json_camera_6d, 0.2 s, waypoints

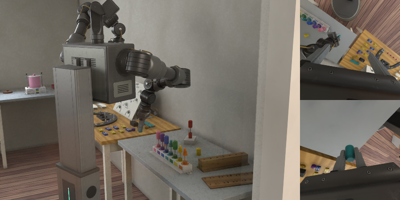R -59 174 2125, -22 93 30, -32 22 -92, 25. L -180 -207 2052, 2 98 21, -73 -13 67, 110. Base. Camera 734, -2 -98 -21
{"right": {"position": [-0.059, 0.174, 2.125], "rotation": [0.920, 0.303, -0.250, -0.322, 0.217, -0.922], "gripper": 0.025}, "left": {"position": [-0.180, -0.207, 2.052], "rotation": [-0.682, 0.168, -0.711, -0.731, -0.132, 0.670], "gripper": 0.110}, "base": [0.000, 0.000, 0.000]}

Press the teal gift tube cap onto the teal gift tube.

{"right": {"position": [-0.030, 0.157, 2.075], "rotation": [0.920, 0.302, -0.251, -0.322, 0.212, -0.923], "gripper": 0.000}, "left": {"position": [-0.180, -0.207, 2.052], "rotation": [-0.682, 0.169, -0.711, -0.731, -0.133, 0.669], "gripper": 0.110}, "base": [0.000, 0.000, -0.001]}
